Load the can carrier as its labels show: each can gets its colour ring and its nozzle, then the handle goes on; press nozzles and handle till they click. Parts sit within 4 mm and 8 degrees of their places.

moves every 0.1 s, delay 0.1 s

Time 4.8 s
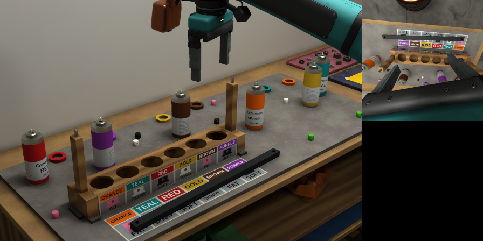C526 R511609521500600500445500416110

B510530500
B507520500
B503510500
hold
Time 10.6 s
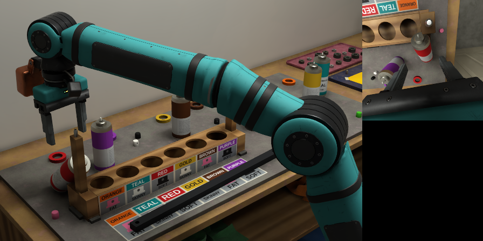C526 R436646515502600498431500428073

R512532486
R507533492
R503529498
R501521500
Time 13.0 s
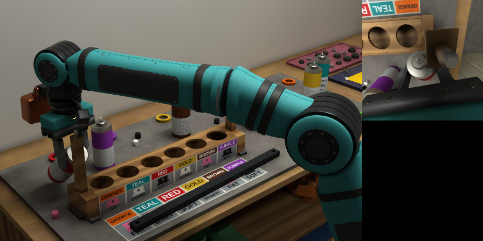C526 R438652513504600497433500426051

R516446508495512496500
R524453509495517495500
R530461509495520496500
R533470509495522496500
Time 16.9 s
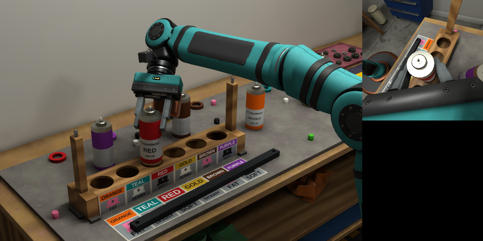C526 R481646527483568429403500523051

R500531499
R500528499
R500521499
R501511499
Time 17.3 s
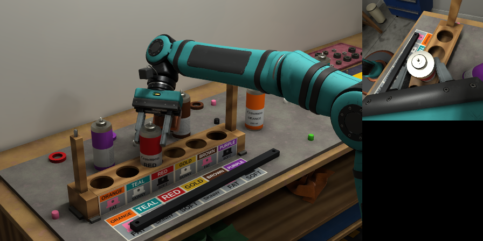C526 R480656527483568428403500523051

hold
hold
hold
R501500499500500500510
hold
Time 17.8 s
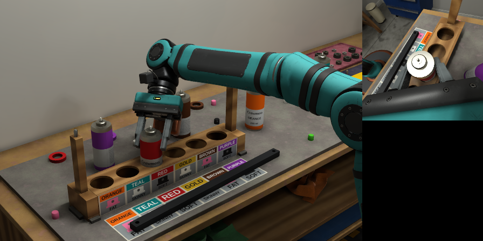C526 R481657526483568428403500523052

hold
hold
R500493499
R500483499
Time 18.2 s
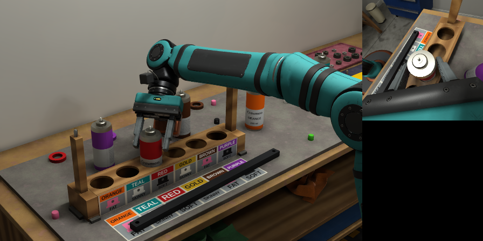C526 R481657527483568428403500523061

R502468501501500500500
R506452504502501499500
R513445512506502498500
R522447521511504497500
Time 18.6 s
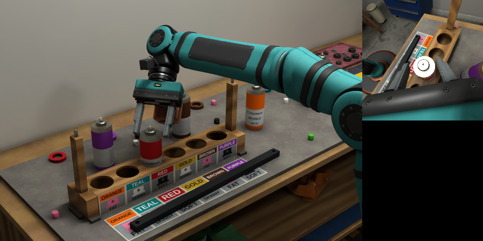C526 R482644528483570430403500524061

R531457531515506496500
R539466539516507495500
R544475544515508495505
R547481547511509496500
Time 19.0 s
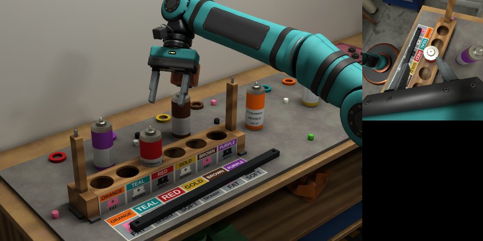C526 R494631541482582445405500531064

R549486549510510497508
R550489551511510496500
R551491551514510494505
R551492551515509492500
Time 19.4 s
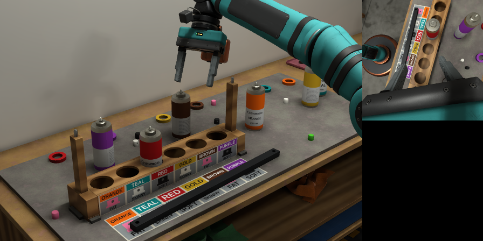C526 R511627558480589458409500543077

R551492551516509492500
R551492552515509491500
R551493553515510491500
R551495553515510490500
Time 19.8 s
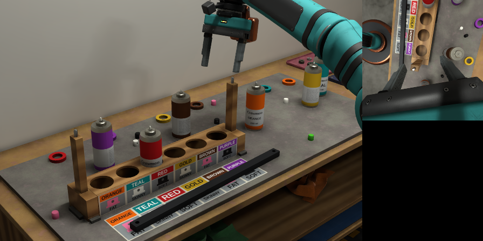C526 R528624576486596476415500552077

R551502552515510490500
R550510551515510490500
R545523545513508491500
R537536537510507492500
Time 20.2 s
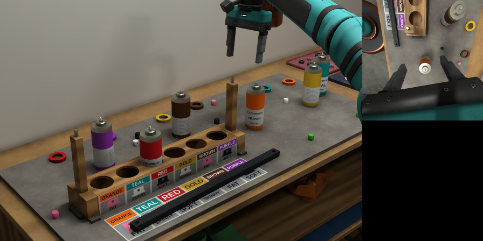C526 R546628595496600495422500563077

R526542525507505494500
R515539514
R507528505
R503515501501500499500
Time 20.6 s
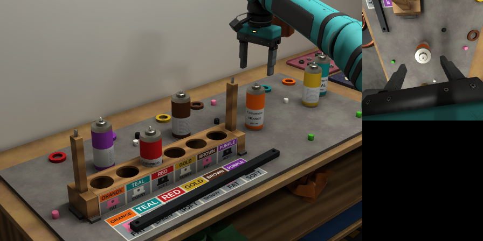C526 R551640600499600499424500565077

R501505499
hold
hold
hold
R500509499
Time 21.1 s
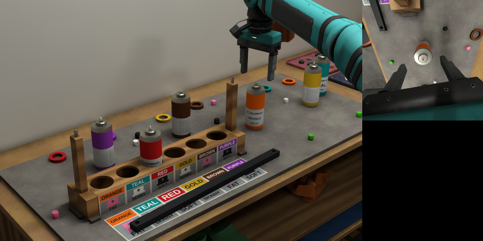C526 R551642600500600500424500565077

R500519499
R500530499
R500532499
R500527498
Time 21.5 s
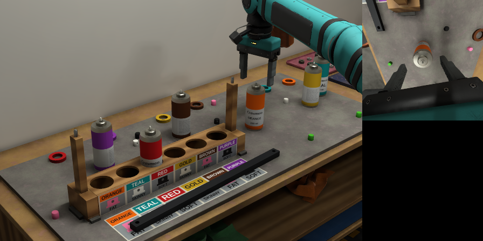C526 R551649600500600499424500565077

R500519498
R500512498
R500509499
R500506499
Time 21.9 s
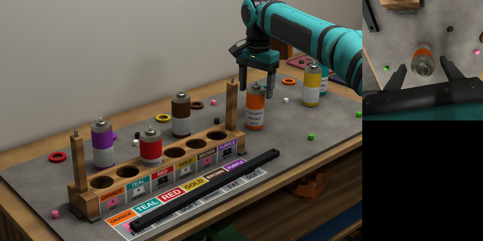C526 R551656600500600500424500565077

hold
hold
R501498499501500500460
R501498499500500500460
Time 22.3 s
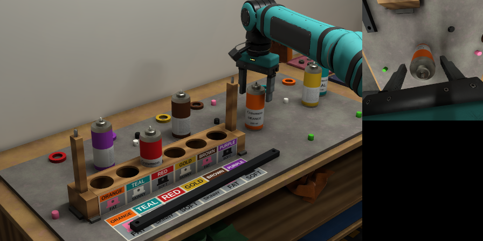C526 R551657600500600500424500565077

R500498498500500500460
R500499498500500500460
R500499498500500500490
R500499499500500500490
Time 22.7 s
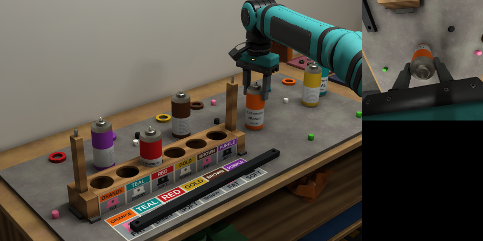C526 R551657600500600500424500565050

R500499499500500500490
hold
hold
hold
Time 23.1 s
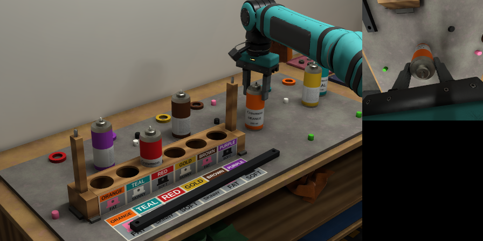C526 R551657600500600500424501565050

hold
R500488498
R498475498
R492456494
R484444490
R472442484500501500500
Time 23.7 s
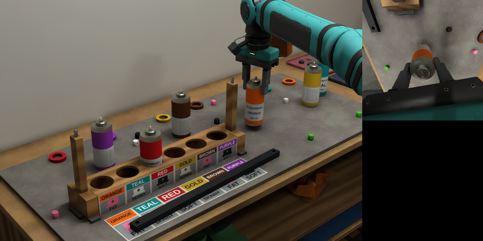C526 R550649600500600500424500565050

R461446478500502500500
R452457472
R447466467500502501500
R444475463500502501500
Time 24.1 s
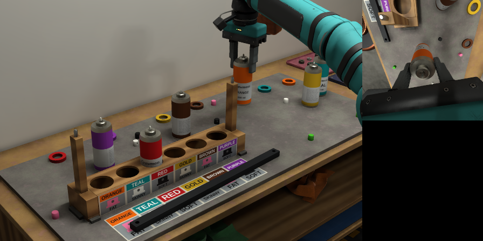C526 R536632593501600500426501567050

R443481461500503501500
R442485458500503500500
R442488457500503500500
R444489455
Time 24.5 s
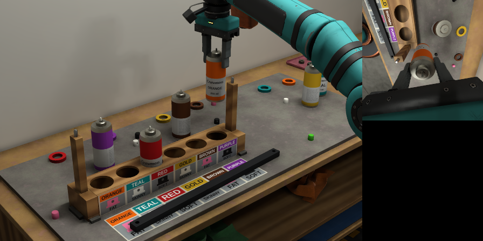C526 R517626580501600500428500569050

R446489454500502501500
R447489452500503501500
R448489450
R449488448499503500500
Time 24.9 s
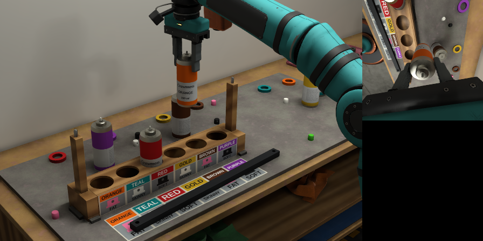C526 R498622565500600501430500571050

R451488447499503500500
R453489446
R455489445500502501500
R457489443500502501500
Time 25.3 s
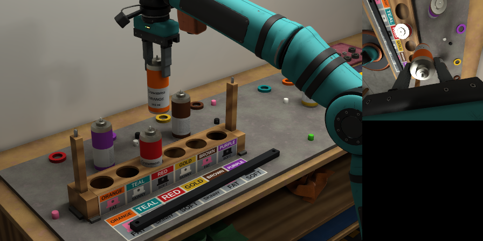C526 R481619547501600500432500573050

R458490442500503501500
R459494441
R461501441499503500500
R464513442
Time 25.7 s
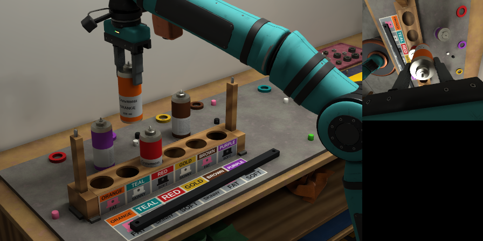C526 R467616528500600501434500575050

R468526446499502500500
R476541455500502500500
R483550467
R491548481
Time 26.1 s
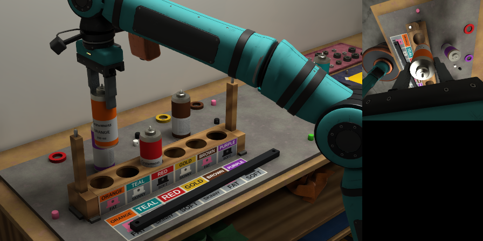C526 R456626510501600500436500577050

R497538491
R500522497
hold
hold
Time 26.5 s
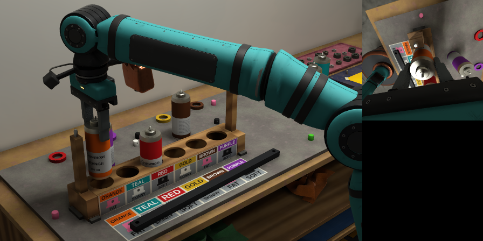C526 R454639506501600500437500577050

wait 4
R502498501
hold
hold
hold
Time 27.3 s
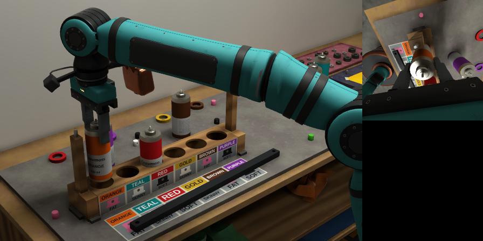C526 R454639507501600500437500577050

hold
R501503500
R501509500
R501516500
R501520500
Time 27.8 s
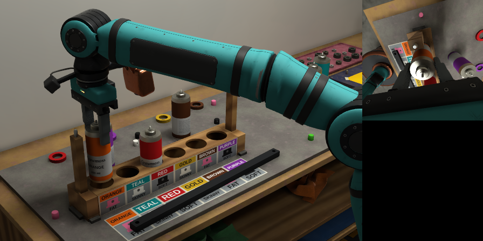C526 R454641507501600500437500577050

R502526500
R502530500
R502527500
R501520500
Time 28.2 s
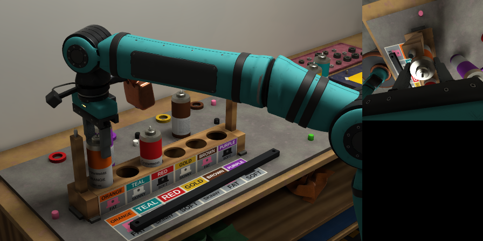C526 R454651507501600500437500577050

R501510500
hold
hold
hold
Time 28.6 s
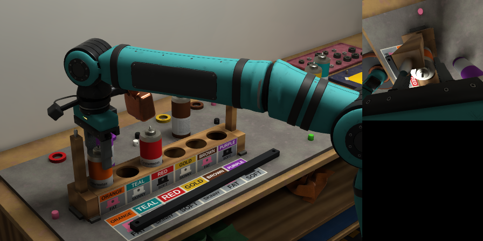C526 R454655507500600500437500577050

R501499500500500500511
hold
hold
hold
R502493500
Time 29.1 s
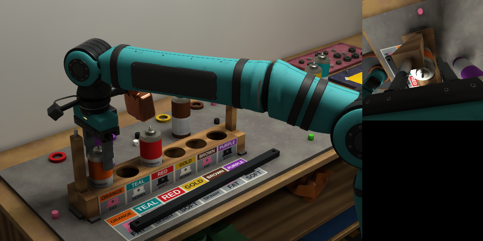C526 R454655507501600500437500577061

R502483500
R503471503500499501500
R506463510500496501500
R514464523500491500500
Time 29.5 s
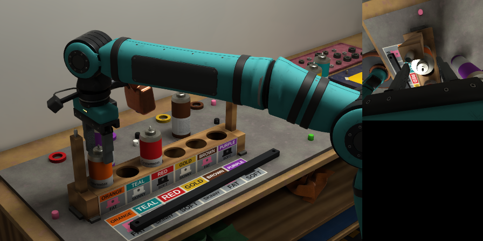C526 R455648508500600500436500577061

R523471540500486500500
R530481553500481500503
R534489560500479500500
R535495561500477500506
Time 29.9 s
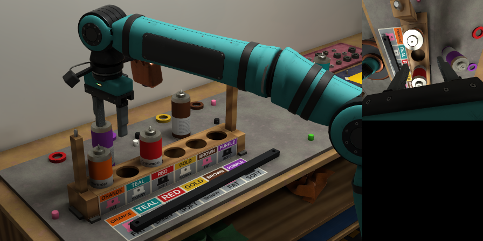C526 R463640523500600500422500563064

R535498562500477500500
R535500562500477500506
R535501562501477500500
R535502562501477500500
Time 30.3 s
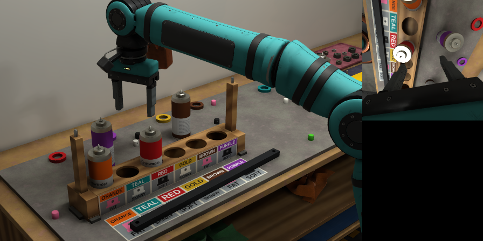C526 R475640545500600499408500539076

R535502562501477500500
R535502562501478500500
R535501562501478500500
R534501561501478500500
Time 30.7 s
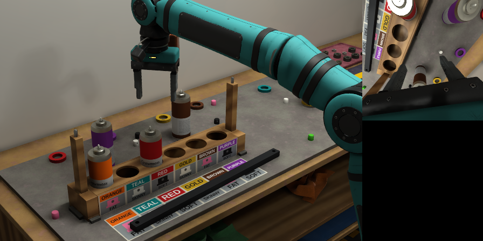C526 R486641566500600500401500513076

R534501560501477500500
R530501553500480500500
R524501542500484500500
R516500527500490499500
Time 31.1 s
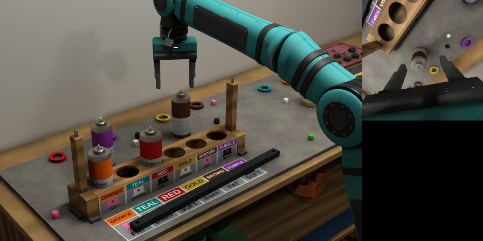C526 R497642585500600499401499489076

R509499513
R503499503501498500500
hold
hold
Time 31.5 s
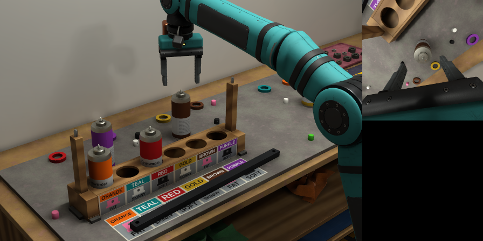C526 R499642589500600500401500484076

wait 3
R500498498
R499498497
hold
hold
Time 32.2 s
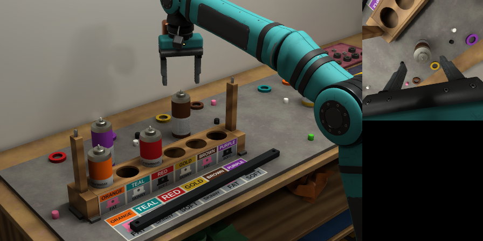C526 R498642588500600500401500484076

hold
R501509497
R501519496
R501529496
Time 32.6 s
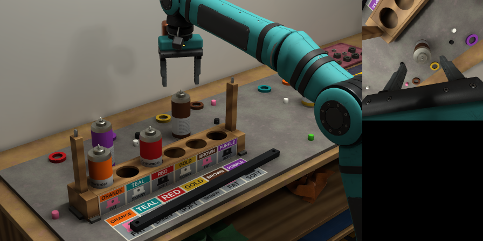C526 R499645588500600500401500484076

R500532497
R500527498
R500519498
R500512498
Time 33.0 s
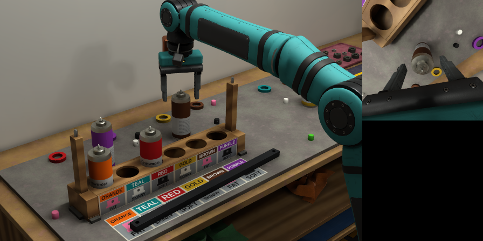C526 R498655588500600500401500484076

R500509498
R500506498
hold
hold
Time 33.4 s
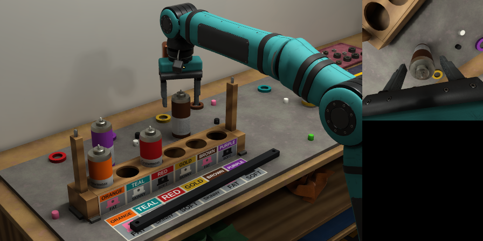C526 R498657587500600500401500484076

R501498499500500500460
R501498499500500500460
R501498499500500500460
R500499498500500500460
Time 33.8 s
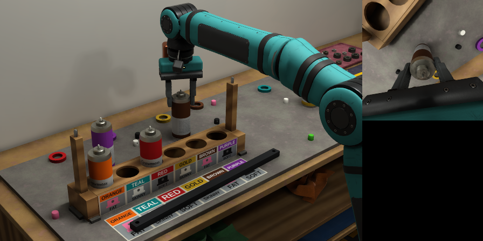C526 R499657587500600500401500484050

R500499498501500500490
R500499498501500500490
R500499499500500500490
hold
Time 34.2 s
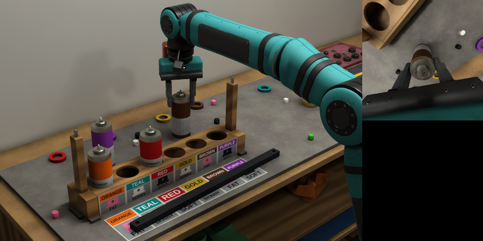C526 R499657587500600500401500484050

hold
hold
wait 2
R500490498
R501479497
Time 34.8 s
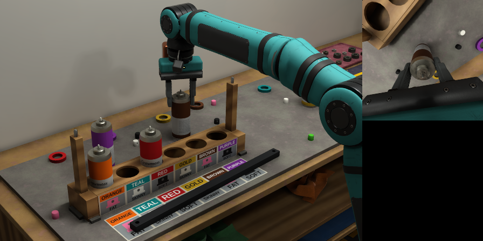C526 R498657587500600500401500484050

R502463492501499500500
R505453484500498500500
R508454471500496500500
R511462458500494500500
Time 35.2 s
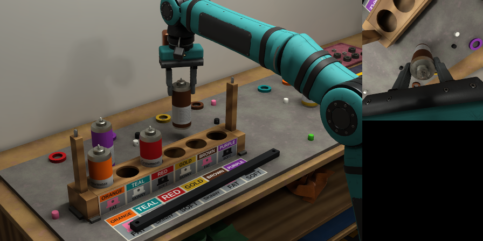C526 R500644583500600500402500482050

R514476447500493500500
R516487441500492500500
R517497439500492500500
R516500442500492500500
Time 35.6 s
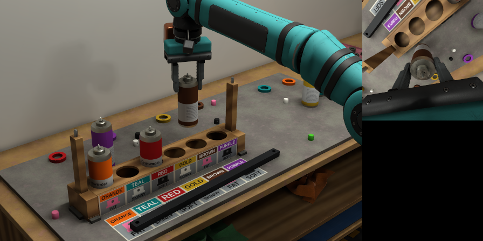C526 R505639565500600500404500473050

R513501452500494500500
R510500465500495500500
R506500480
R503499491
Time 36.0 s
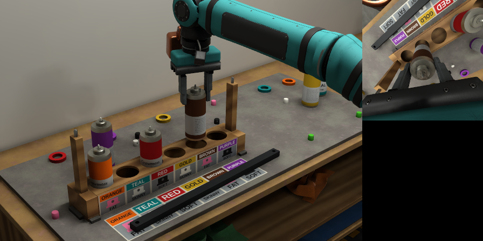C526 R508639552500600500406500467050

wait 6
R501498499
hold
hold
R500503499
R500508499
